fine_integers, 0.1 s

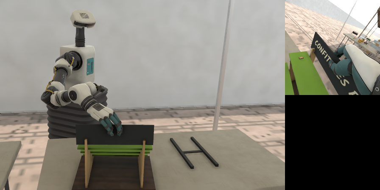R 569 -628 280, 41 11 -91, 85 -40 34, 9, tips 21 56 118, 22 75 126, 4 85 125, -11 46 110, -28 87 109. Base. Camera 1023 -1566 746, -33 90 -28, 93 35 5
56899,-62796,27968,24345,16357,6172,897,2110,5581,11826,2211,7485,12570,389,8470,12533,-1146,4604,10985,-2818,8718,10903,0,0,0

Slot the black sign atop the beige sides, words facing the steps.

56782,-62941,27747,24354,16341,6157,0,1744,8769,9080,2220,5278,12028,393,8488,12536,-936,3490,10025,-2770,8718,10900,-3,5,1
